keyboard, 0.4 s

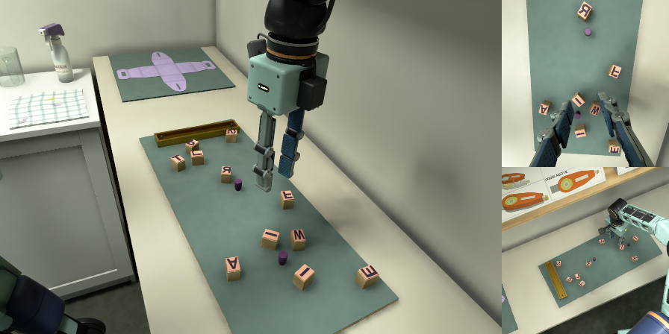R 55 334 439, -1 100 -1, 70 2 71, 41. Base. Camera 476, 3 60 80, 100 -5 0

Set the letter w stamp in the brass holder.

> d34 f48 s28 q39
